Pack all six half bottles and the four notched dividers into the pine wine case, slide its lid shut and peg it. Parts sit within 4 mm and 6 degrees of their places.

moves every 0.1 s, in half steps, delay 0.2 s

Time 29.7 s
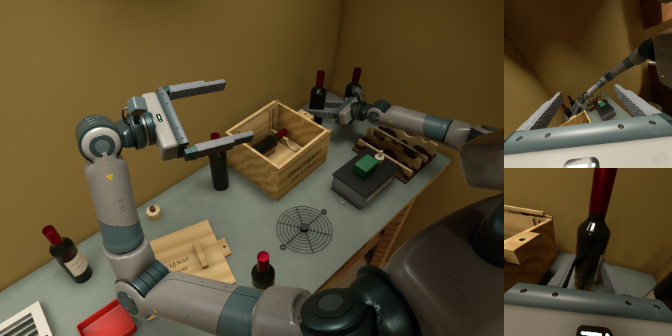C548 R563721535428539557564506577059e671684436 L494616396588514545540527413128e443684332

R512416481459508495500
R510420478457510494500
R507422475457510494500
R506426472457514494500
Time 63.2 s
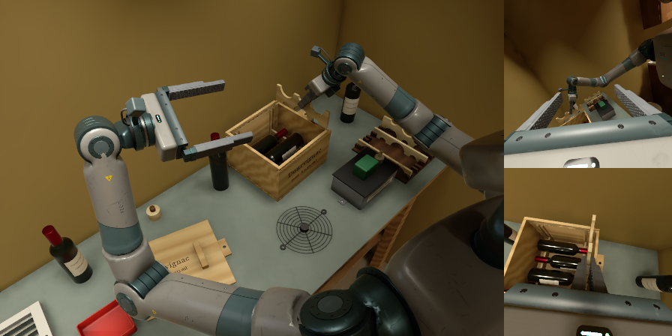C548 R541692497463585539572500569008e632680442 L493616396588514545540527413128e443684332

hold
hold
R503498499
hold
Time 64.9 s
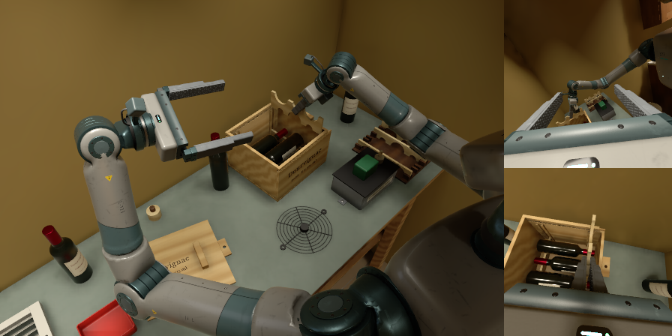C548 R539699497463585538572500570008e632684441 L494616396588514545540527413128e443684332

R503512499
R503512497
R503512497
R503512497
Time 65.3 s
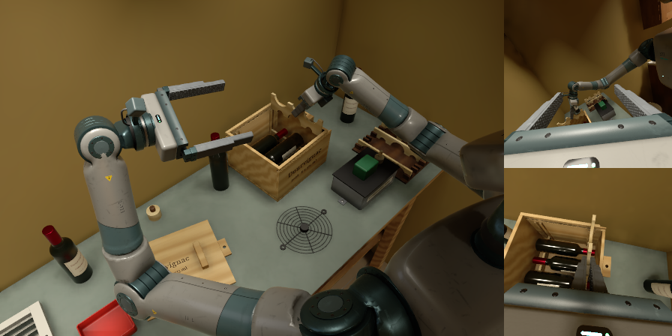C548 R539701497463585538572500570008e632685440 L494616396588514545540527413128e443684332

R503508499
hold
hold
hold
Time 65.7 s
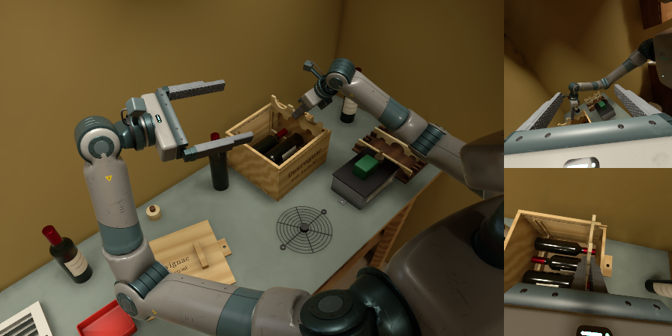C548 R539703497463585538572500570008e633686440 L494616396588514545540527413128e443684332

hold
hold
hold
R504496500
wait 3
R503504497
R503512499
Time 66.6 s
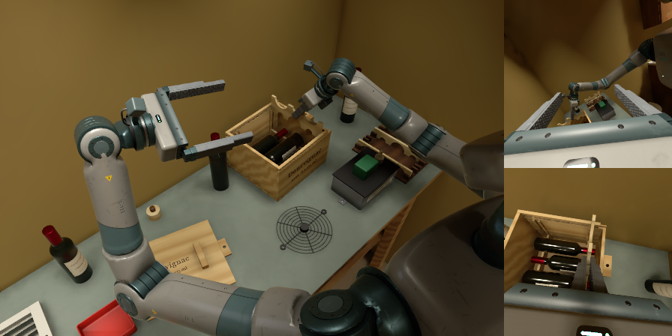C548 R540703497463585538572500570008e633686440 L494616396588514545540527413128e443684332

R503530499
R503546499
R503564499
R503574499
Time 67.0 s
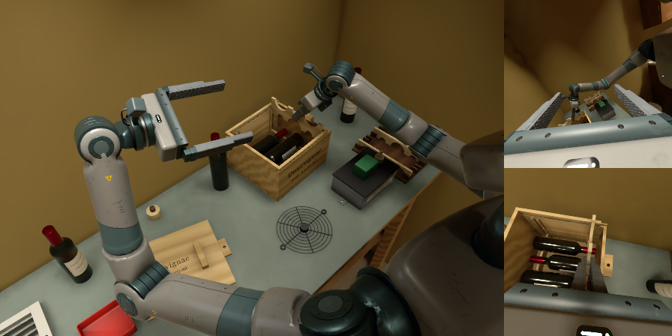C548 R540708497463585538572500570008e633688439 L494616396588514545540527413128e443684332

R503576499
R503572499e502540477
R503558497
R503546497
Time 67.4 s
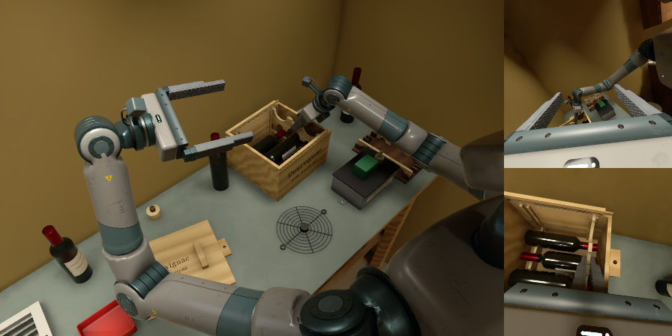C548 R540720497463585538572500570008e635695435 L494616396588514545540527413128e443684332

R503526499
R501516498
hold
hold
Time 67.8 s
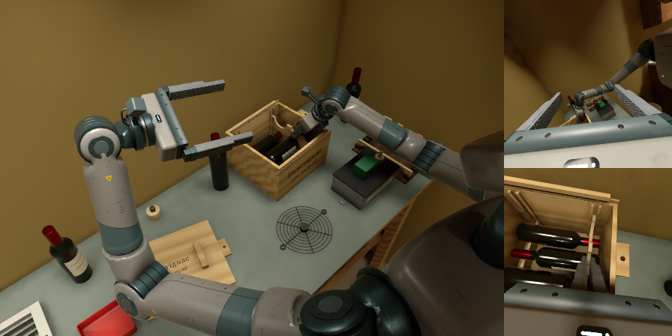C548 R540727497463585538572500570008e636698433 L494616396588514545540527413128e443684332

hold
R503498499500500500514
R503496499
R503490497
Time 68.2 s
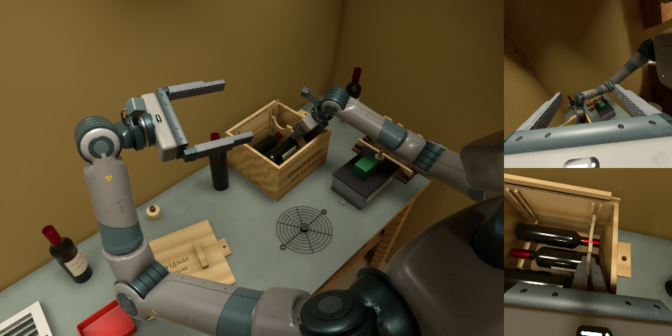C548 R540727497463585538572500570022e635698433 L494616396588514545540527413128e443684332

R506482496
R509464493
R510448491
R510424491
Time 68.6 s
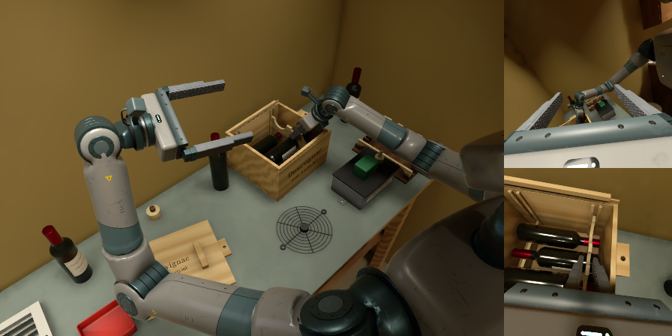C548 R540725497463585538572500570022e636697434 L494616396588514545540527413128e443684332

R510406491
R517394494
R528396494497500501500
R552410494497500503500
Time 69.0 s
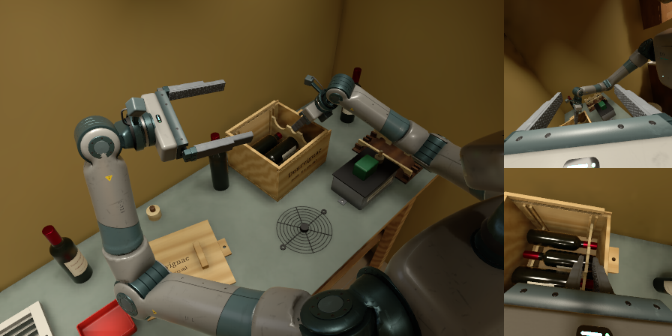C548 R542711495463585538572500570022e636691437 L494616396588514545540527413128e443684332

R576428493495500502500
R604454493494500504500e574492503
R623472492494500504510e593504493
R634492492494500504500e605512483
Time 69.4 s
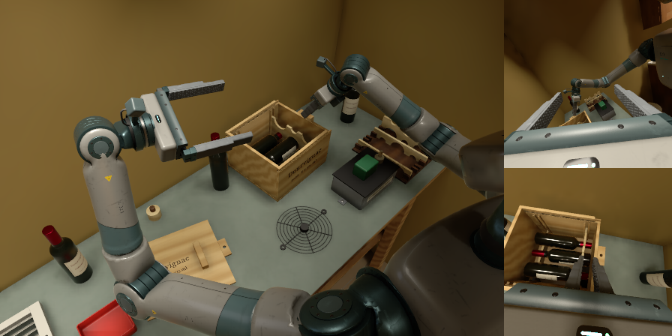C548 R555697494461585536572503570023e644686440 L494616396588514545540527413128e443684332

R636502492495500502500
R635514494497500503500
R633520493
R633528495
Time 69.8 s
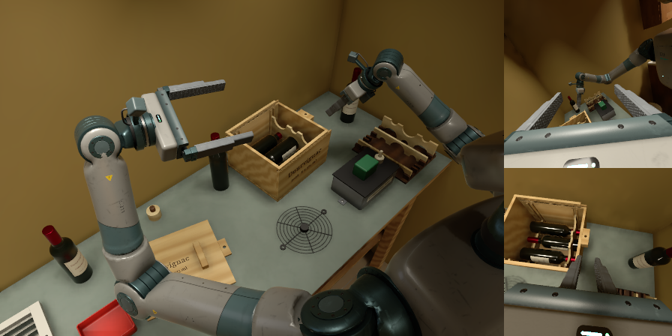C548 R575697494460585534572506569032e663688436 L494616396588514545540527413128e443684332

R633532495
R632536497e610506444
R632538497501502498500
R631540499503502497500
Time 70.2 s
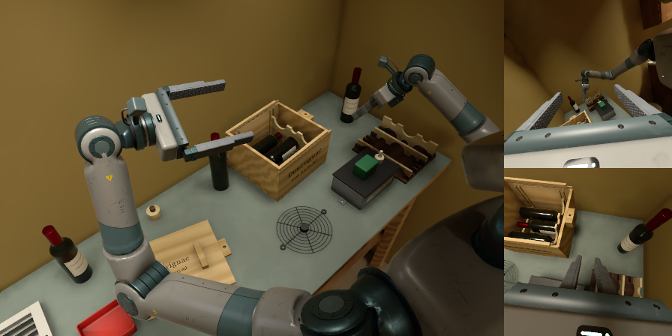C548 R598703493459585534572507569032e685689427 L494616396588514545540527413128e443684332

R631540499504502495500
R631538499507504494500
R632536502507504494500
R632536502507504492500
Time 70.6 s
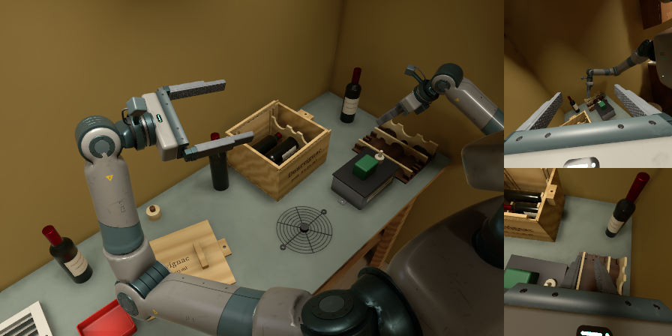C548 R620710493461585536573504569032e703687416 L494616396588514545540527413128e443684332

R632534502505504491500e582466433
R623530503505506491500
R611524502507506492500
R583516502
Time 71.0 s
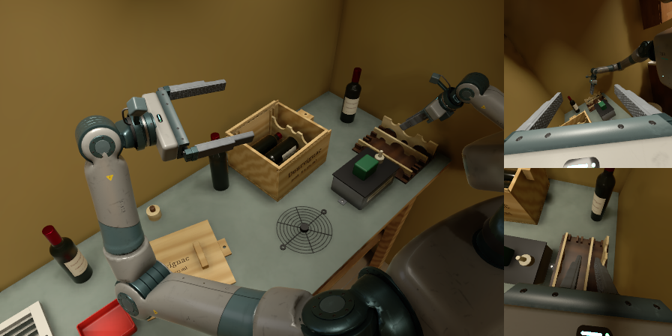C548 R645717494466585541575498566032e718681404 L494616396588514545540527413128e443684332

R556510500504502495500
R530504499
hold
hold
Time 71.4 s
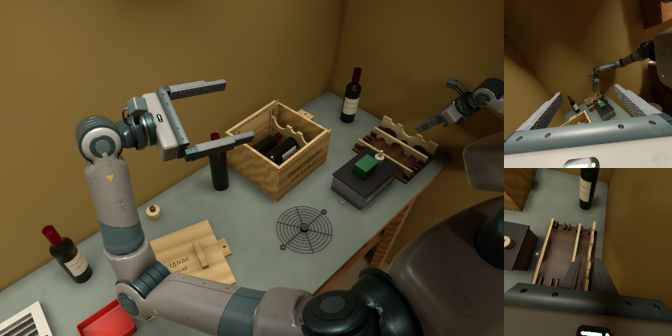C548 R654719495469584543576494565032e725676398 L494616396588514545540527413128e443684332

hold
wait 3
R498498495
hold
hold
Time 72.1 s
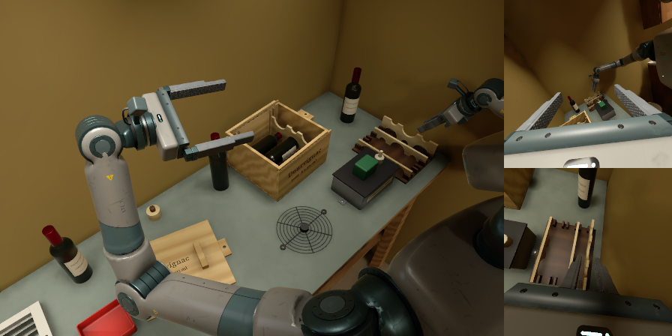C548 R654719495469585543576494565032e725676398 L494616396588514545540527413128e443684332

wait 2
R499504497
R498514499
R497532503
R497546507
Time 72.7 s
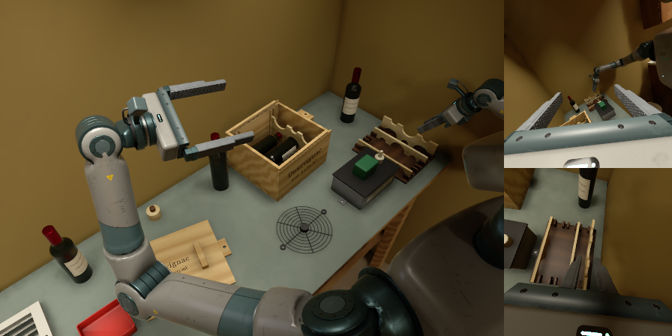C548 R654720495469585543576494565032e725677398 L494616396588514545540527413128e443684332

R495556509
R495560509
R495554507
R496544505
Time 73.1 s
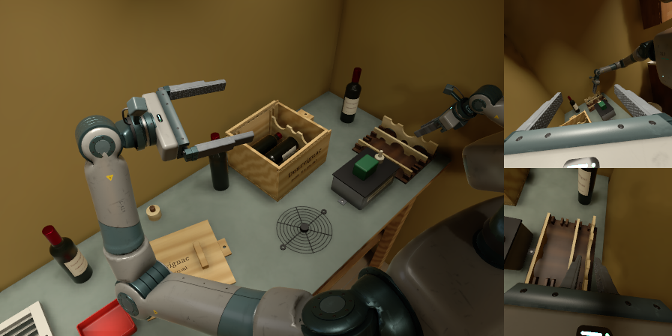C548 R653728496469585543576494565032e723682397 L494616396588514545540527413128e443684332

R499530504
R499516502
R500506500
hold
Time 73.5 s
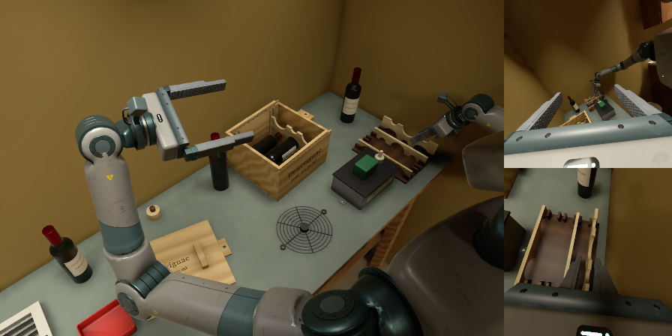C548 R653735497469585543576494565032e721686397 L494616396588514545540527413128e443684332

hold
R499498497500502500468
hold
hold
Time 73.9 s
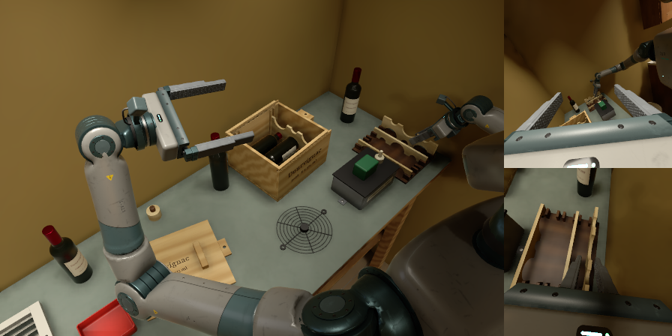C548 R653736498469585543576494565030e721686397 L494616396588514545540527413128e443684332

hold
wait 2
R500492496 L493506495499498497500
R500482496 L485518494496496494460
R500464496 L467538492490494488460
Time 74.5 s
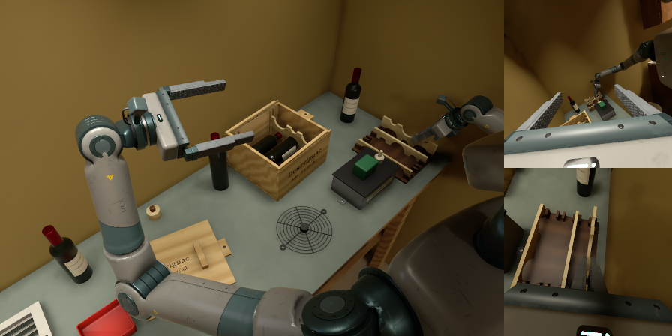C548 R653736498469585544576494565008e721686397 L494617396588514546541527413126e443684332

R497448497 L449554489486492482475
R490434494499498502500 L429574483479488477500
R476426489496498505500 L417586481476484474500
R451424481492496510500e485492528 L409592476474480473500
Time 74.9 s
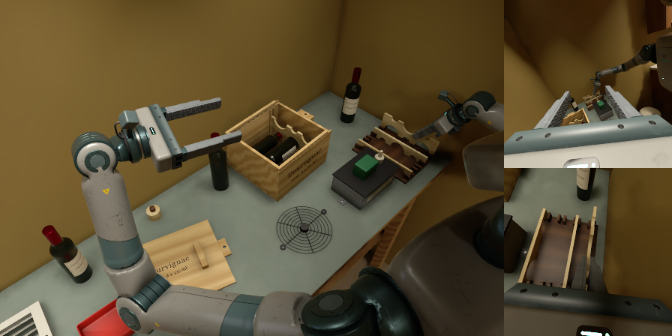C548 R652727497469585543576495565008e721683398 L485627394587509549548514413086e444692324

R427426472491492513500e474502535 L406592472471478474500
R404430465487490517500e460516542 L403590469470476478500e513544406
R389432459486490518500 L402588466469476480500
R380434456486492520500 L401586462470474482500
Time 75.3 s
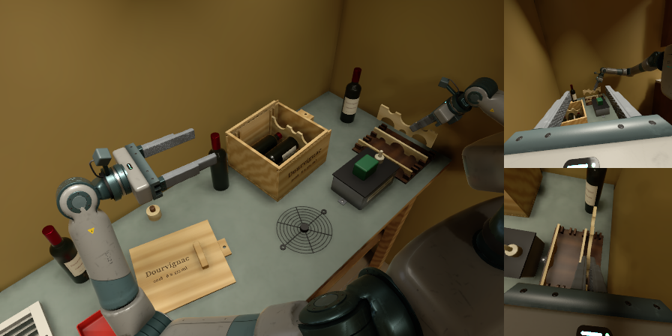C548 R640715493461584537573505568008e718681403 L469642390580505559560491420086e446702306

R377434457486494518500 L400582459470472484500
R377436457488496515500 L398578454471470487500
R377438457489496513500 L396576452469468490500
R377442457490498509500 L395576449469466492500
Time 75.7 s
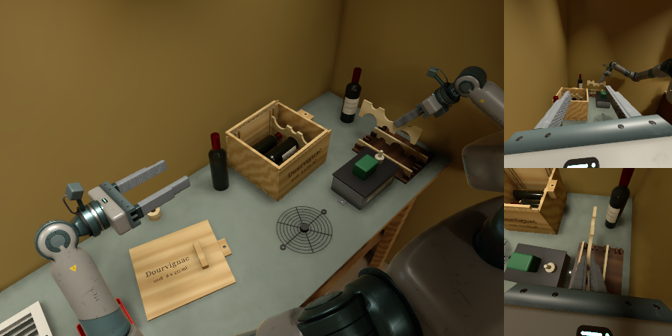C548 R621706487452583529570516569008e709685412 L453655384572508569569474432086e447706290

R377444459491498507500e404518566 L393576448467466496500e499486420
R376446461493500506500 L392574446468466499500
R375448463494502504500 L390572445470466501500
R375452463 L390572445471466504500
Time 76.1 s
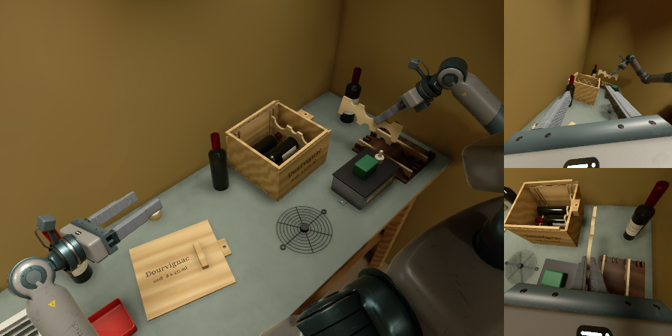C548 R600696480448582524569523569008e694687423 L435668376557519580579461453086e447704275

R375456463498504499500 L390572445473466509500
R374462464501504498500 L390574445474466511500
R374466466501504496500e378476554 L392576448475466516500
R374472466504504495500e383464549 L389578453478468519500
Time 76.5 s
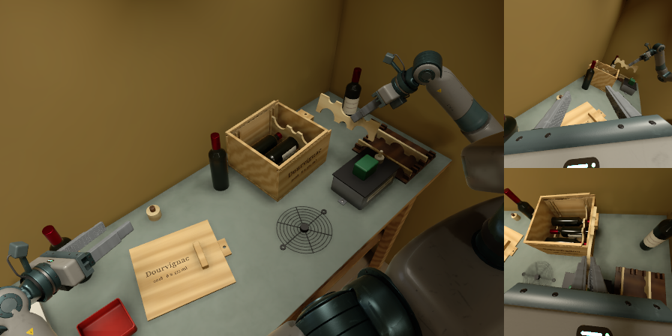C548 R578689474449583524570524567008e674687434 L416681367540534585587458476086e447700264

R373476468505504493500e390450547 L392578458481470523500
R375484469507504492500e390446541 L393584465485472527500
R374490471507502492500 L397588473488474532500
R375500473510502491500 L401592485493478536500
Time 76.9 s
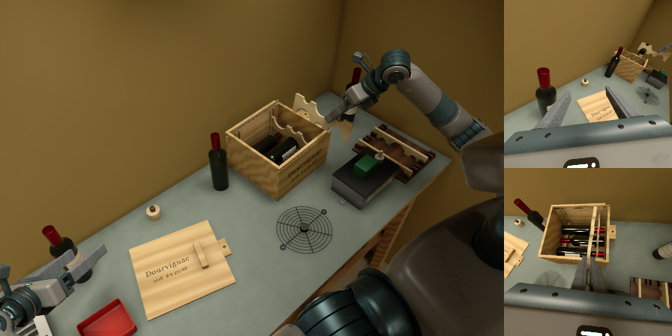C548 R556685468453584527573519566008e655679442 L397695359519548586594467497086e448699259

R375506475510500491500 L407594496496484537500e514530518
R376516478512498490500 L419590505501488537500e517536528
R379522479512496490500 L434578511502492533500e516534532
R389528481514494491500 L454558512503494527500
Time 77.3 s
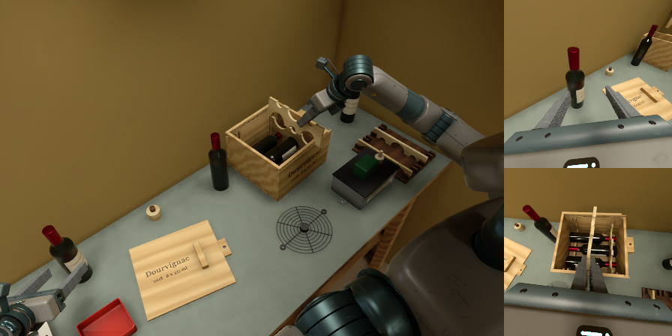C548 R534686464459585532574511566008e633675444 L380711358500552586599487508086e450703260

R404528482514494492500 L472538511502496518500
R428524487510494495500 L487520506502498511500
R452516492508496497500
R476508495
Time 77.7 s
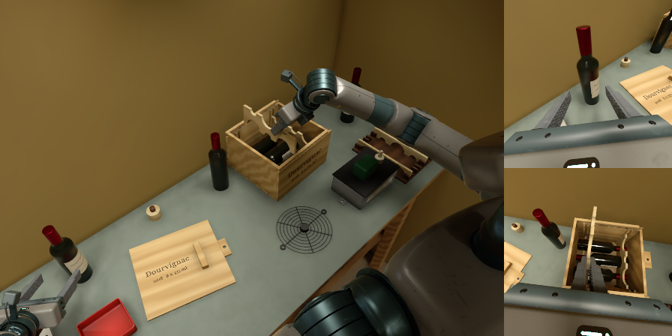C548 R516691462463585537572502569008e616674442 L373720360492550586599499510086e452706263

hold
hold
hold
hold
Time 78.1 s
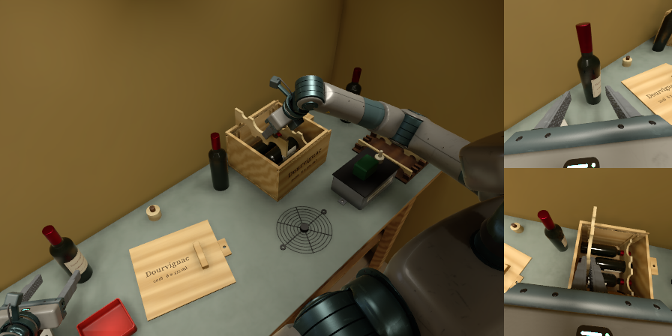C548 R512693461463585538572500570008e613674441 L373720360491550586599500510086e452707263

hold
R504498501 L504494500
R506498502 L505492498
hold
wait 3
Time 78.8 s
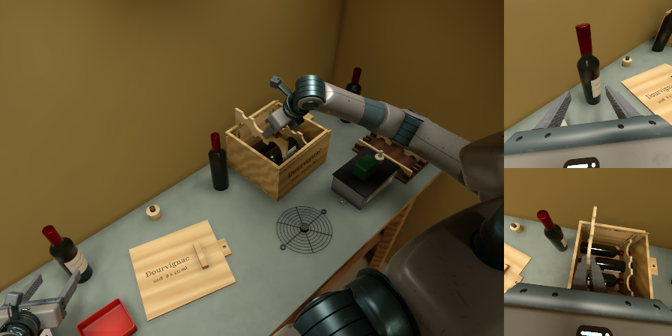C548 R513693462463585538572500570008e614674442 L373720360491550586599500510086e453707263

R504502500
R504506500
R504510500
R503512499
R503514499
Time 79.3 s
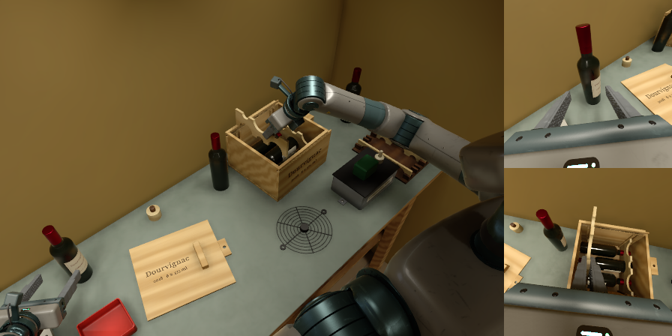C548 R513694462463585538572500570008e614674441 L373720360491550586599500510086e453707263

R503514499
R503512499
R503512499
R503512499
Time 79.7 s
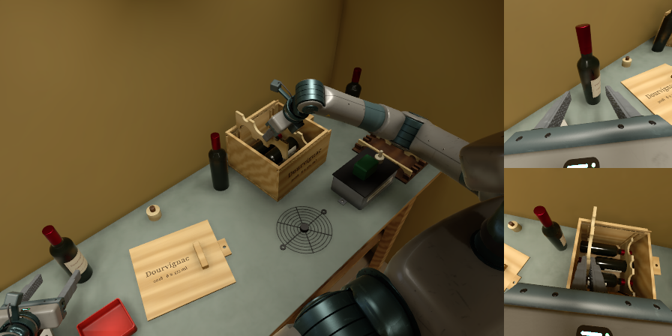C548 R513696462463585538572500570008e615676441 L373720360491550586599500510086e453707263

R503512499
R503512499
R503512497
R503512497
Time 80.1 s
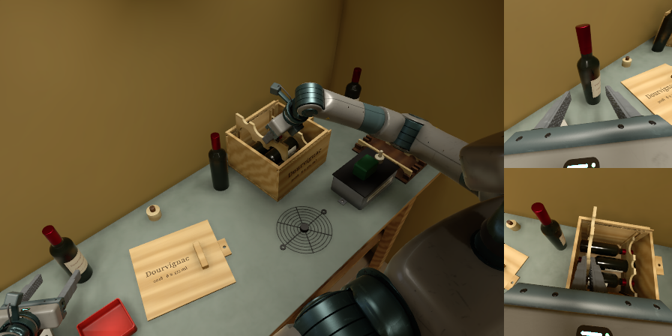C548 R513699462463585538572500570008e615677441 L373720360491550586599500510086e453707263

R503512499
R503512499
R503512499
R503508499
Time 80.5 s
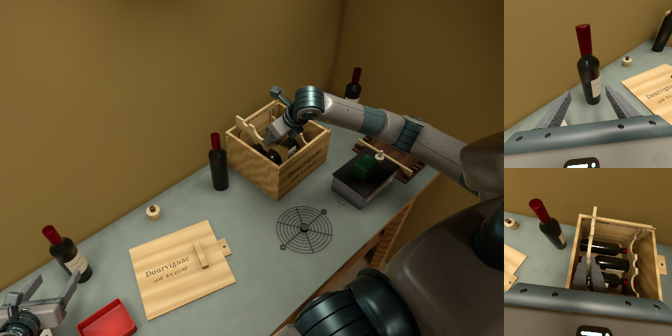C548 R513702462463585538572500570008e616679440 L373720360491550586599500510086e453707263

R503504499
hold
hold
hold
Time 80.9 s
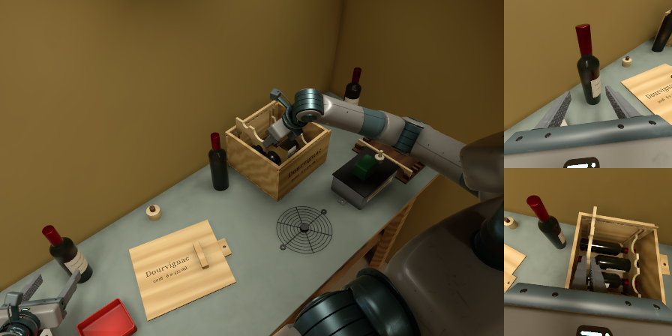C548 R513703462463585538572500570008e616679440 L373720360491550586599500510086e453707263

R504504500
R503512499
R503530499
R503546499
R503564499
R503574499
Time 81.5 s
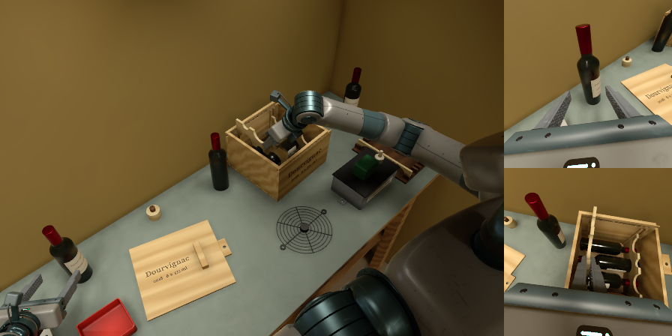C548 R513706462463585538572500570008e617682439 L373720359491550586599500510086e453707263

R504576500
R505572498
R504558500
R503544499
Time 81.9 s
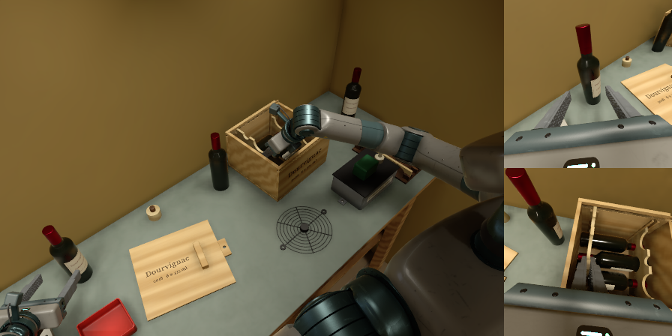C548 R513720462463585538572500570008e619689436 L373720360491550586599500510086e453707263

R503526499
R503516499
hold
R503500499
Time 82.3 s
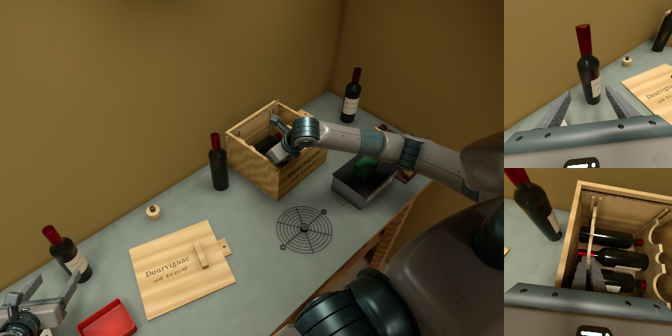C548 R513726462463585538572500570008e620692435 L373720360491550586599500510086e453707263

hold
hold
R503498499500500500514 L505498504
L505500508
L510506519
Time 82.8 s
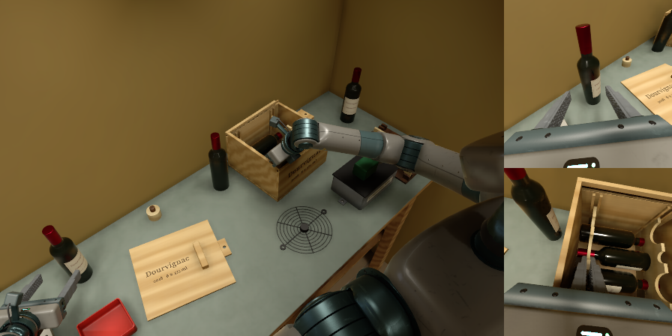C548 R513727462463585538572500570016e620692435 L373720360491550586599500510086e452707263

R503496499 L510512530
R505490498 L511520543
R506482496 L508524552
R508466495 L504526555
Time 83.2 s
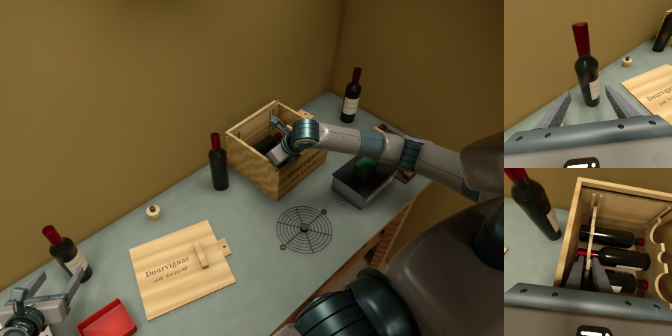C548 R513726462463585538572500570022e620692435 L374722364491550586599500510086e453708266

R510446491 L501528554
R510422491 L500524545
R510406491 L500518534
R507398494 L501510524
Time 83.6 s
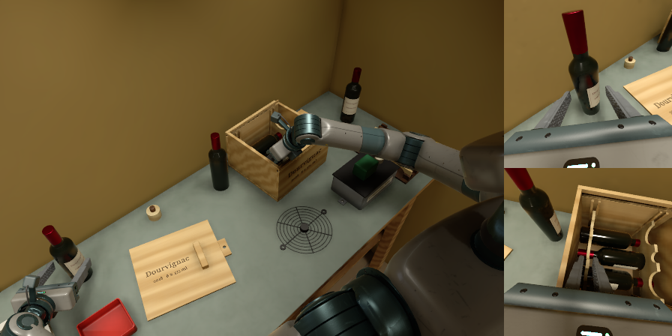C548 R514719461463585538572500570022e620688437 L374727374491550586599500510086e452709272

R506404496 L501504515500500500460e499504525
R503424497 L502502507500500500460
R503446499 L504498501500500500460
R503472499 L504498501500500500490
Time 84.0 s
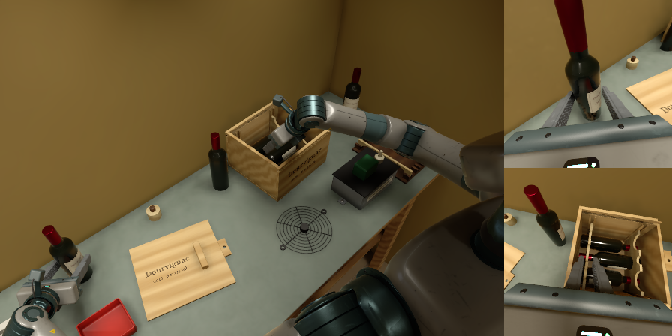C548 R515703460463585538572500570022e617680440 L374729377491550586600500510058e452710276

L502498501500500500490
L502498501500500500490
hold
R502498501
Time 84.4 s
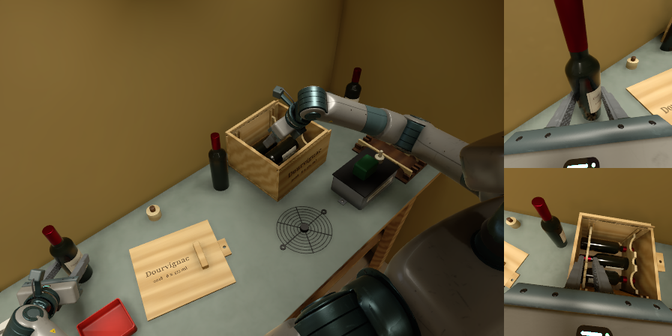C548 R515700460463585538572500570022e617678441 L374729377491550586599500510058e452710276

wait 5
R511492504499498502500 L504490500
R522486510498494506540 L504482500
R542476525498488512540 L515464495500500496500
R562468534497484518540 L527444491497502490500
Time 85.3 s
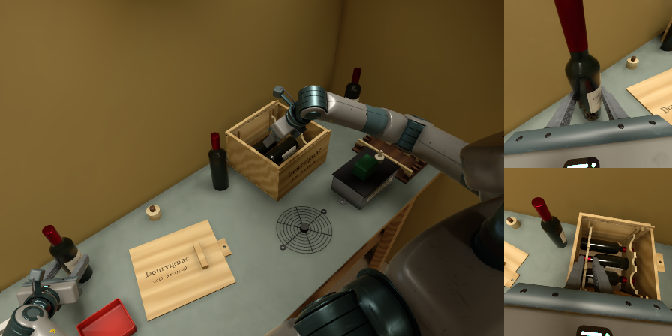C548 R515699461462585537571501570022e618678441 L374729377491550586599500510058e452710275

R583462547497480525535 L548426482496502483500
R597460554498478527500 L570416475492502476500
R606466560501480530500 L588418472489502468500e488472465
R609472563507484533500e650532476 L601418472487502463500
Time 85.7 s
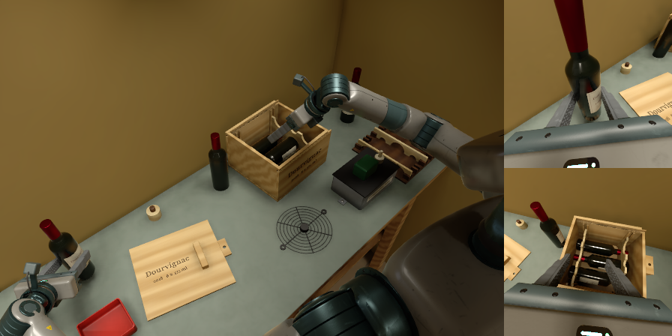C548 R529693469446579530561511579086e638679443 L382718374498554584599489510058e450706270

R612486567509488533500 L606424476484502459500
R613496567512492535500 L608426482482500459500
R615506570515498534500 L609428490478498457500
R615514570519502533500 L608430497477498459500
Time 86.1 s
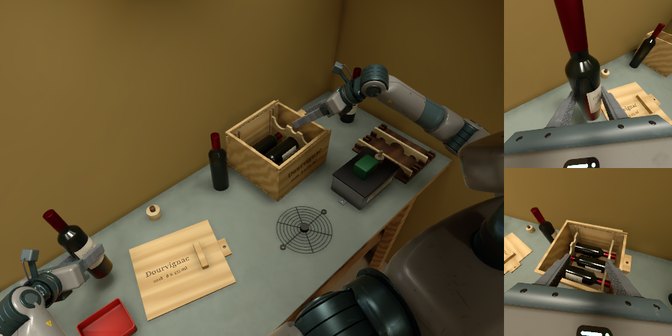C548 R545690479432567529553518583086e664685438 L397707371510561579595470511058e447701265

R612524571521506529500 L608432503476496461500
R609532572523510528500 L606436509475494460500e470458516
R607540573524516526500 L604442514474492462500
R607546573525520525500 L601444522473492464500
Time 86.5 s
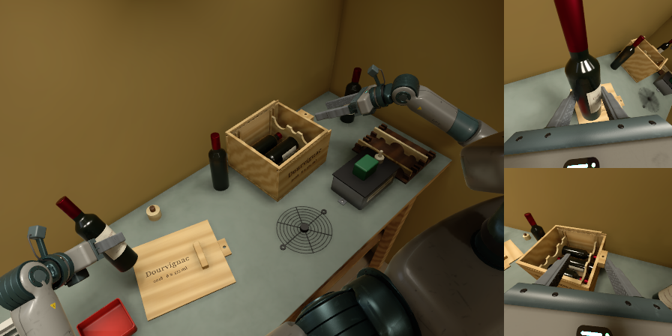C548 R566695493421547539552517584086e686691426 L417696372525568568583448521058e442693264

R604552574526524523500 L599446527472490466500
R603556576527526519500 L599448532472490466500
R598558579526528516500 L597452537472488466500
R596560580527532513500 L597456542472486468500e476474574
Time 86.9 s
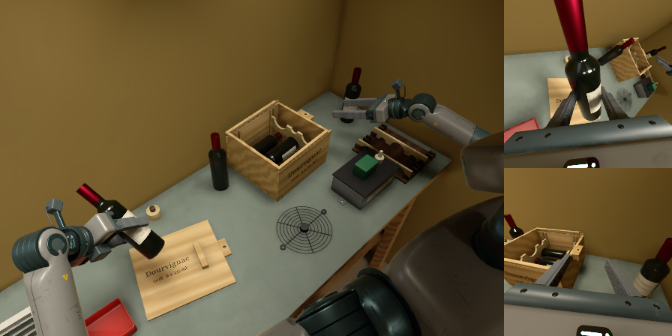C548 R581703505422532553560513579086e698697414 L432689376534573559571439534058e437685270

R592562583526534510500 L595460547471484470500
R591566582527536508500 L598462553471484470500
R583562579524536505500 L595466558470482471500
R574556569520534503500 L596468563470482471500
